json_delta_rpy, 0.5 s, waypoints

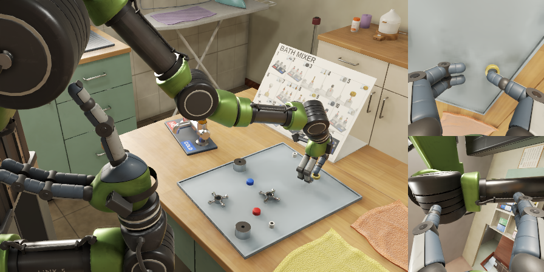R 77 -220 1404, -72 3 69, -69 2 -72, 126, tips 0 -75 146, 12 74 147, -12 74 147. L 661 312 882, -7 -7 -99, 76 64 -10, 34, tips 0 26 129, 12 -25 130, -12 -25 131. Base. Camera 220 -660 1666, 10 84 -53, 99 -11 0

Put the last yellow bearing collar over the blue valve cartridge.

{"right": {"position": {"x": -0.1, "y": -0.3, "z": 0.1}, "index": {"index_x": 0.0, "index_y": -0.1, "index_z": 0.0}, "middle": {"middle_x": 0.0, "middle_y": -0.1, "middle_z": 0.0}}, "left": {"position": {"x": 24.3, "y": 19.4, "z": 28.0}, "rotation": {"roll": 3.6, "pitch": -4.3, "yaw": 0.3}, "thumb": {"thumb_x": 0.0, "thumb_y": 0.1, "thumb_z": -0.1}, "index": {"index_x": 0.0, "index_y": 0.3, "index_z": -0.1}, "middle": {"middle_x": 0.0, "middle_y": -0.1, "middle_z": -0.1}}, "base": {"forward": 0.1, "left": -0.1, "turn_left": 0.0}}
